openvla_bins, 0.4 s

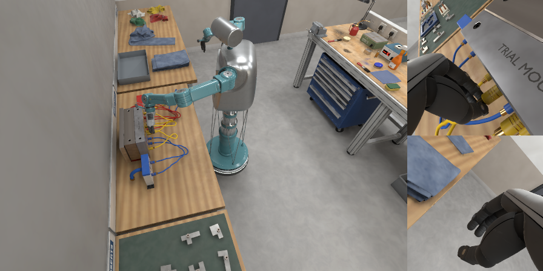R 0 -780 2067, 2 65 76, -24 -73 63, 28, tips 15 26 124, 21 68 125, 4 68 125. L -355 -34 1551, -5 63 77, -24 -76 61, 5, tips 15 -37 124, 20 -58 126, 3 -57 127. Base. Camera 1305, -2 -65 -76

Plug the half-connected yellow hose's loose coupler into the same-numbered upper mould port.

128 128 128 128 128 128 74 128 128 128 128 128 128 128 128 128 118 128 125 128 126 131 0 129 122 122 128 133 125 128 130 126 128 128 128
